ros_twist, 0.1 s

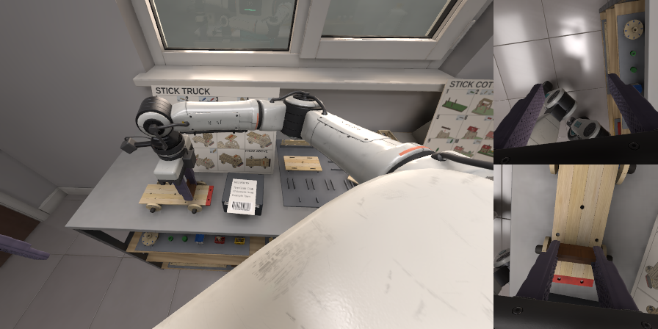R 467 -48 60, 0 0 -100, 82 -57 0, 43. L 380 280 147, -1 1 -100, 82 -57 -1, 86. Base. Head -33 49. Camera 136 -43 499, 55 -36 -75, -55 -84 0

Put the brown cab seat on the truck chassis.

right_twist: {linear: {x: 0.003, y: -0.007, z: -0.007}, angular: {x: 0.00, y: 0.00, z: 0.00}}
right_gripper: {position: 0.033}
left_twist: {linear: {x: 0.000, y: 0.000, z: 0.000}, angular: {x: 0.00, y: 0.00, z: 0.00}}
left_gripper: {position: 0.086}
cmd_vel: {linear: {x: 0.000, y: 0.000}, angular: {z: 0.00}}
head: {pan: 0.00, tilt: 0.00}
